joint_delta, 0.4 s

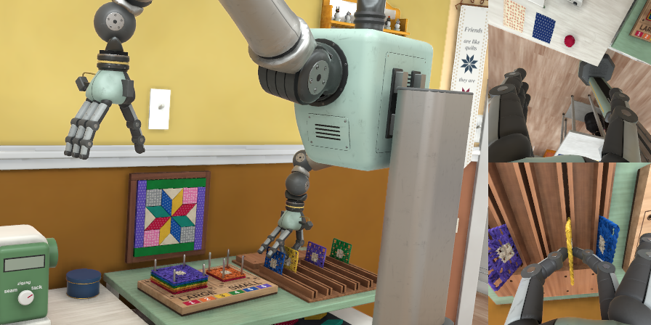R joints 35 54 -54 77 -69 -23 24, 473 -412 79, 1 4 -100, 28 96 4, 2, tips 0 -10 145, 23 102 130, 0 10 147, -23 102 130. L joints 11 124 -7 130 -71 29 -141, 341 444 484, 0 0 -100, 0 -100 0, 126, tips 0 76 145, 23 -74 147, 0 -74 147, -23 -74 147. Torso joints 931. Base. Camera -561 1167 635, 61 -78 -14, -77 -63 8

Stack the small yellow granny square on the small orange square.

R496538525565477512547498t500512494i500490509m500480491r500490508 L502500499501500500500500 B500500500
